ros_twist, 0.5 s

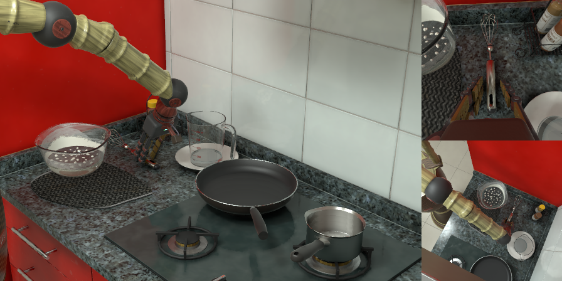R 480 527 21, -35 34 -87, 70 72 0, 44. Camera 771 -1302 898, -5 91 -41, 100 5 0

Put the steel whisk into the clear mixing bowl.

twist: {linear: {x: 0.000, y: -0.002, z: 0.000}, angular: {x: 0.00, y: 0.00, z: -0.02}}
gripper: {position: 0.000}
